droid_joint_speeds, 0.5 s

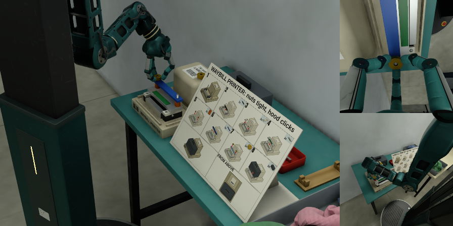R joints -9 -5 108 -37 -87 -114, 381 -18 132, 0 0 -100, -50 87 0, 23, tips 0 -21 152, 17 10 151, -17 10 151. Torso joints 828. Base. Camera -842 -956 994, 68 49 -55, 59 -81 0

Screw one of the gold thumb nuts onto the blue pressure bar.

[-0.02, 0.15, -0.16, -0.11, -0.49, 0.60, 0.82, 0.000, -0.026, 0.010, 0.022, 0.014, 0.010, -0.027, 0.017, 0.012, 0.000, 0.000, 0.000, 0.000]
